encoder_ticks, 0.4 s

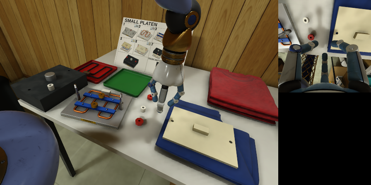R joints 7 37 -27 106 24 43 67, 462 -211 121, 0 1 -100, -41 -91 -1, 40, tips 0 -28 147, 24 14 146, -24 14 147. Torso joints 578. Camera 109 -271 416, 74 30 -60, 42 -90 7
2132,2470,1745,3251,2322,2541,2807,40,0,-28,147,24,14,146,-24,14,147,578

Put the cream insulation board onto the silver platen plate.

2293,2568,1794,3050,2286,2626,2576,40,0,-28,147,24,14,146,-24,14,147,578
